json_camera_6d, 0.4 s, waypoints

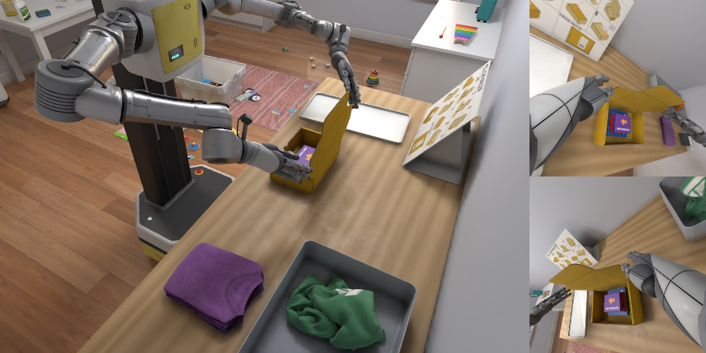R 50 -91 1050, 35 -41 84, 74 68 2, 40, tips 30 104 101, 29 155 104, 5 165 110, -19 157 105. L 231 -314 1288, -61 70 -37, -74 -67 -3, 39, tips 30 -105 101, 29 -155 104, 5 -166 110, -19 -156 105. Base. Camera 1633, 0 -73 -68
{"right": {"position": [0.050, -0.091, 1.050], "rotation": [0.575, -0.610, -0.545, 0.737, 0.676, 0.022], "gripper": 0.040, "thumb": [0.030, 0.104, 0.101], "index": [0.029, 0.155, 0.104], "middle": [0.005, 0.165, 0.110], "ring": [-0.019, 0.157, 0.105]}, "left": {"position": [0.231, -0.314, 1.288], "rotation": [0.264, -0.254, -0.930, -0.743, -0.668, -0.029], "gripper": 0.039, "thumb": [0.030, -0.105, 0.101], "index": [0.029, -0.155, 0.104], "middle": [0.005, -0.166, 0.110], "ring": [-0.019, -0.156, 0.105]}, "base": [0.000, 0.000, 0.000]}

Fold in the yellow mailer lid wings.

{"right": {"position": [0.073, -0.114, 1.076], "rotation": [0.576, -0.606, -0.548, 0.730, 0.683, 0.012], "gripper": 0.040, "thumb": [0.031, 0.105, 0.102], "index": [0.029, 0.155, 0.104], "middle": [0.005, 0.166, 0.110], "ring": [-0.019, 0.157, 0.105]}, "left": {"position": [0.215, -0.288, 1.261], "rotation": [0.259, -0.252, -0.933, -0.748, -0.663, -0.029], "gripper": 0.039, "thumb": [0.030, -0.105, 0.102], "index": [0.029, -0.155, 0.104], "middle": [0.005, -0.166, 0.110], "ring": [-0.019, -0.156, 0.106]}, "base": [0.000, 0.000, -0.001]}
